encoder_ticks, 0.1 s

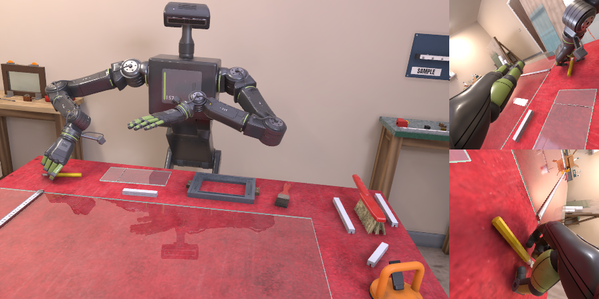R joints 40 68 -57 116 26 -66 33, 477 -369 -2, 12 -44 -89, 97 23 2, 22, tips 16 21 106, 17 73 107, 7 44 74, -10 40 66, -22 39 60. L joints 62 33 -74 137 21 -67 57, 387 -44 137, 33 -32 -89, -64 61 -46, 29, tips 55 -104 75, 27 -143 97, 5 -153 102, -18 -145 97, -40 -124 84. Torso joints 350. Base. Camera 1629 317 593, -93 -8 -35, -10 99 7
2500,2826,1403,3373,2338,1299,2427,22,16,21,106,17,73,107,7,44,74,-10,40,66,-22,39,60,2753,2425,1210,3606,2290,1281,2700,29,55,-104,75,27,-143,97,5,-153,102,-18,-145,97,-40,-124,84,350,0,0,2048

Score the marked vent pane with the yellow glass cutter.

2499,2823,1400,3370,2340,1297,2425,22,16,23,107,17,71,108,7,44,74,-10,40,66,-21,39,60,2753,2424,1210,3605,2290,1281,2700,29,55,-104,75,27,-144,97,5,-153,102,-18,-145,98,-40,-124,84,349,0,0,2048
